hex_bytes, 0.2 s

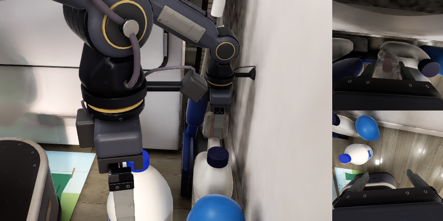R -55 311 305, 0 100 0, 16 0 -99, 110. L 137 496 707, 2 100 1, -7 1 -100, 64. Camera 765, 0 54 84, 100 0 0

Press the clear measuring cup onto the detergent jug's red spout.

7FB8017FC8008008000007FB80186A80080080079B
